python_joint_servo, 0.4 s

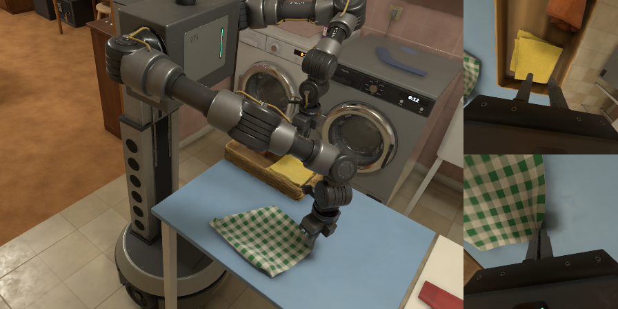R joints 85 0 -124 43 -63 25 -22, 631 -136 40, -8 3 -100, 32 95 0, 2. L joints 105 19 -120 118 -62 1 0, 442 149 144, 0 0 -100, 10 100 0, 31. Torso joints 777. Base. Camera 769 -894 903, -39 68 -62, 83 55 9
right.servo_j([1.488, 0.002, -2.171, 0.758, -1.106, 0.442, -0.389])
right.gripper.move(0.002)
left.servo_j([1.825, 0.324, -2.089, 2.056, -1.081, 0.024, 0.004])
left.gripper.move(0.031)
torso.move(0.777)
base.move(0.000, 0.000, 0.000)

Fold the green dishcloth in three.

right.servo_j([1.505, 0.011, -2.166, 0.773, -1.088, 0.396, -0.386])
right.gripper.move(0.003)
left.servo_j([1.817, 0.279, -2.079, 2.022, -1.078, 0.008, -0.006])
left.gripper.move(0.040)
